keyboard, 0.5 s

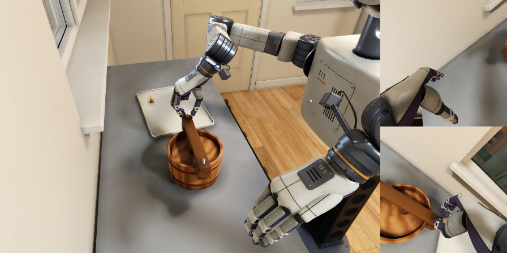R -11 517 722, 0 100 0, -98 0 -20, 19, tips 27 32 122, 24 69 125, 5 63 123, -10 40 66, -21 39 59. L 157 411 263, 0 100 0, 98 0 21, 96, tips 15 12 123, 21 -106 124, 4 -106 125, -13 -107 122, -28 -104 102. Camera 694, 0 63 78, 100 0 0

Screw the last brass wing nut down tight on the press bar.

R> a21 r12 w39 q1 z10 thumb -13 -10 4 middle 1 7 3
